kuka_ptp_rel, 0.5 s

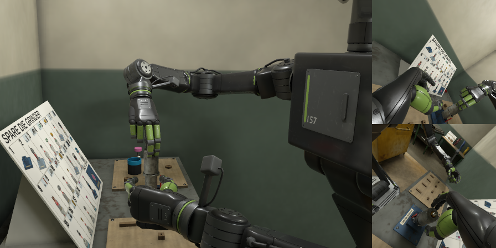R joints 71 65 -63 98 114 -80 -56, 437 -269 155, -1 0 -100, 7 100 0, 50, tips 15 14 125, 24 79 125, 7 80 126, -10 40 66, -22 39 60. L joints 37 34 -52 96 123 -19 17, 499 -26 162, -18 -98 0, -98 18 0, 25, tips 15 -19 124, 15 -74 125, 7 -43 74, -10 -40 66, -21 -39 59. Torso joints 443. Base. Camera 651 617 415, -33 -92 -20, -94 33 2

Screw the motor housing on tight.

R: PTP_REL {A1 2.16, A2 -9.86, A3 0.07, A4 -11.21, A5 2.09, A6 -19.11, A7 -24.56}
R: GRIP(50.3)
L: PTP_REL {A1 -0.06, A2 0.09, A3 -0.10, A4 0.24, A5 -0.09, A6 0.19, A7 0.04}
L: GRIP(24.4)
